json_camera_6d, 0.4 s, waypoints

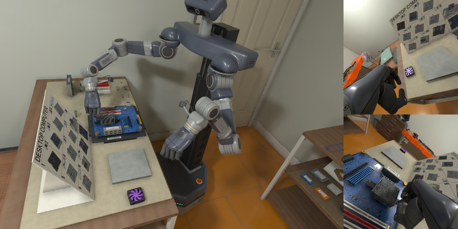R -398 8 1130, -14 80 58, 35 59 -73, 9, tips 17 30 106, 18 65 108, 6 43 74, -10 41 64, -22 39 58. L 0 163 831, -14 80 58, 81 -25 54, 4, tips 18 -33 107, 18 -61 108, 6 -43 74, -10 -40 66, -21 -39 59. Base. Camera 797, 14 -80 -58
{"right": {"position": [-0.398, 0.008, 1.130], "rotation": [0.929, -0.101, 0.357, 0.345, 0.588, -0.731], "gripper": 0.009, "thumb": [0.017, 0.030, 0.106], "index": [0.018, 0.065, 0.108], "middle": [0.006, 0.043, 0.074], "ring": [-0.010, 0.041, 0.064], "little": [-0.022, 0.039, 0.058]}, "left": {"position": [0.000, 0.163, 0.831], "rotation": [-0.575, -0.546, 0.610, 0.806, -0.252, 0.535], "gripper": 0.004, "thumb": [0.018, -0.033, 0.107], "index": [0.018, -0.061, 0.108], "middle": [0.006, -0.043, 0.074], "ring": [-0.010, -0.040, 0.066], "little": [-0.021, -0.039, 0.059]}, "base": [0.000, 0.000, 0.000]}

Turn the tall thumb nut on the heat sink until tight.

{"right": {"position": [-0.418, 0.018, 1.112], "rotation": [0.929, -0.098, 0.357, 0.343, 0.589, -0.731], "gripper": 0.008, "thumb": [0.017, 0.030, 0.106], "index": [0.018, 0.064, 0.108], "middle": [0.006, 0.043, 0.074], "ring": [-0.010, 0.041, 0.066], "little": [-0.022, 0.039, 0.060]}, "left": {"position": [-0.001, 0.164, 0.831], "rotation": [-0.575, -0.545, 0.610, 0.806, -0.252, 0.535], "gripper": 0.003, "thumb": [0.018, -0.033, 0.107], "index": [0.018, -0.060, 0.108], "middle": [0.006, -0.043, 0.074], "ring": [-0.010, -0.040, 0.066], "little": [-0.020, -0.040, 0.058]}, "base": [0.000, 0.000, 0.001]}
